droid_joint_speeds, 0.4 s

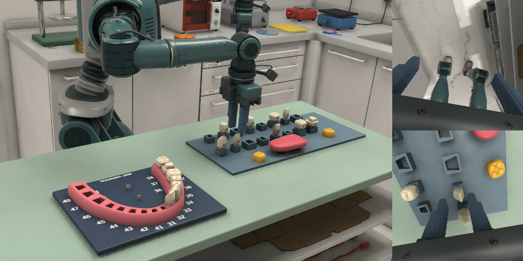R joints 103 89 -101 108 -89 92 -10, 365 -455 81, 0 0 -100, 50 -87 -1, 30. L joints 98 32 -84 98 -82 99 -113, 454 112 159, 0 0 -100, 0 -100 0, 110. Torso joints 361. Base. Camera 156 -1611 560, 8 92 -39, 100 -7 5

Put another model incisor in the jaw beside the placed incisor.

[-0.14, 0.00, -0.08, 0.01, -0.09, -0.20, -0.01, 0.73, 0.00, 0.00, 0.00, 0.00, 0.00, 0.00, 0.00, 0.00, 0.000, 0.000, 0.000, 0.000]
